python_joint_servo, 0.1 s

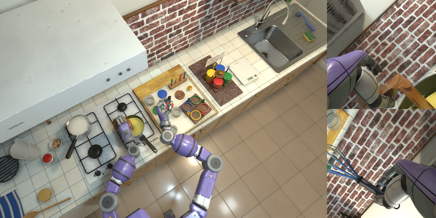R joints 112 62 -77 97 3 -62 -12, 663 -444 343, 44 -90 4, 90 44 1, 10, tips 17 33 124, 25 58 126, 6 58 125, -10 43 56. L joints 111 -10 -93 50 1 -55 83, 745 -151 198, 75 4 -66, -65 18 -74, 69, tips 18 -6 124, 20 -91 126, 4 -91 126, -13 -91 122. Torso joints 439. Base. Camera 251 -140 1411, 33 -22 -92, -54 -84 1
right.servo_j([1.962, 1.078, -1.343, 1.697, 0.057, -1.090, -0.212])
right.gripper.move(0.010)
right.move_thumb(0.017, 0.033, 0.124)
right.move_index(0.025, 0.058, 0.126)
right.move_middle(0.006, 0.058, 0.125)
right.move_ring(-0.010, 0.043, 0.056)
left.servo_j([1.941, -0.174, -1.631, 0.874, 0.025, -0.968, 1.452])
left.gripper.move(0.069)
left.move_thumb(0.018, -0.006, 0.124)
left.move_index(0.020, -0.091, 0.126)
left.move_middle(0.004, -0.091, 0.126)
left.move_ring(-0.013, -0.091, 0.122)
torso.move(0.439)
base.move(0.000, 0.000, 0.000)

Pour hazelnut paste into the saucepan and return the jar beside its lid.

right.servo_j([1.961, 1.078, -1.343, 1.699, 0.057, -1.091, -0.212])
right.gripper.move(0.000)
right.move_thumb(0.019, 0.055, 0.116)
right.move_index(0.022, 0.045, 0.121)
right.move_middle(0.006, 0.048, 0.120)
right.move_ring(-0.010, 0.042, 0.056)
left.servo_j([1.941, -0.180, -1.641, 0.868, 0.017, -0.971, 1.439])
left.gripper.move(0.055)
left.move_thumb(0.019, -0.058, 0.109)
left.move_index(0.020, -0.068, 0.126)
left.move_middle(0.005, -0.068, 0.123)
left.move_ring(-0.012, -0.086, 0.122)
